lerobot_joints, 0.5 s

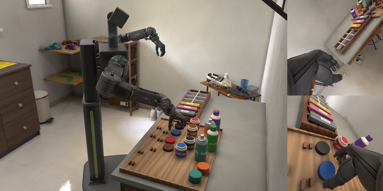R joints 80 109 -106 120 83 -30 -5, 355 -443 50, 0 0 -100, 97 26 0, 67, tips 12 -1 105, 20 79 105, 6 79 106, -8 34 56, -18 33 50. L joints 141 87 -122 114 -69 70 163, 429 331 273, 0 0 -100, -71 71 0, 15, tips 13 -25 105, 20 -53 105, 5 -54 105, -9 -34 55, -18 -33 50. Torso joints 681. Base. Camera -16 -1639 734, 15 92 -37, 99 -16 0
{"right_j1.pos": 80.3, "right_j2.pos": 108.6, "right_j3.pos": -105.6, "right_j4.pos": 119.6, "right_j5.pos": 82.9, "right_j6.pos": -30.0, "right_j7.pos": -4.6, "right_grip.pos": 83, "right_thumb_x.pos": 12.2, "right_thumb_y.pos": -0.9, "right_thumb_z.pos": 104.7, "right_index_x.pos": 20.4, "right_index_y.pos": 78.9, "right_index_z.pos": 105.4, "right_middle_x.pos": 5.8, "right_middle_y.pos": 79.1, "right_middle_z.pos": 105.7, "right_ring_x.pos": -8.2, "right_ring_y.pos": 34.0, "right_ring_z.pos": 55.8, "right_little_x.pos": -17.7, "right_little_y.pos": 32.5, "right_little_z.pos": 49.9, "left_j1.pos": 141.3, "left_j2.pos": 86.7, "left_j3.pos": -122.4, "left_j4.pos": 114.1, "left_j5.pos": -68.9, "left_j6.pos": 70.2, "left_j7.pos": 162.9, "left_grip.pos": 19, "left_thumb_x.pos": 13.0, "left_thumb_y.pos": -25.4, "left_thumb_z.pos": 104.7, "left_index_x.pos": 19.9, "left_index_y.pos": -53.1, "left_index_z.pos": 105.3, "left_middle_x.pos": 5.1, "left_middle_y.pos": -53.6, "left_middle_z.pos": 105.1, "left_ring_x.pos": -8.6, "left_ring_y.pos": -34.2, "left_ring_z.pos": 55.4, "left_little_x.pos": -18.2, "left_little_y.pos": -33.0, "left_little_z.pos": 49.7, "t1.pos": 681.0, "forward.pos": 0.0, "left.pos": 0.0, "turn_left.pos": 0.0}

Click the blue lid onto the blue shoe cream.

{"right_j1.pos": 78.4, "right_j2.pos": 106.2, "right_j3.pos": -109.1, "right_j4.pos": 117.4, "right_j5.pos": 79.9, "right_j6.pos": -24.8, "right_j7.pos": -2.8, "right_grip.pos": 70, "right_thumb_x.pos": 12.3, "right_thumb_y.pos": 5.0, "right_thumb_z.pos": 104.7, "right_index_x.pos": 20.3, "right_index_y.pos": 71.7, "right_index_z.pos": 105.4, "right_middle_x.pos": 5.6, "right_middle_y.pos": 73.8, "right_middle_z.pos": 105.7, "right_ring_x.pos": -8.2, "right_ring_y.pos": 34.0, "right_ring_z.pos": 55.9, "right_little_x.pos": -17.4, "right_little_y.pos": 32.9, "right_little_z.pos": 49.7, "left_j1.pos": 141.3, "left_j2.pos": 86.8, "left_j3.pos": -122.4, "left_j4.pos": 114.2, "left_j5.pos": -68.9, "left_j6.pos": 70.3, "left_j7.pos": 162.9, "left_grip.pos": 19, "left_thumb_x.pos": 12.4, "left_thumb_y.pos": -24.9, "left_thumb_z.pos": 104.0, "left_index_x.pos": 20.1, "left_index_y.pos": -53.4, "left_index_z.pos": 105.3, "left_middle_x.pos": 5.0, "left_middle_y.pos": -53.6, "left_middle_z.pos": 105.1, "left_ring_x.pos": -8.6, "left_ring_y.pos": -34.3, "left_ring_z.pos": 54.8, "left_little_x.pos": -18.0, "left_little_y.pos": -33.1, "left_little_z.pos": 49.8, "t1.pos": 681.0, "forward.pos": 0.0, "left.pos": 0.0, "turn_left.pos": 0.0}
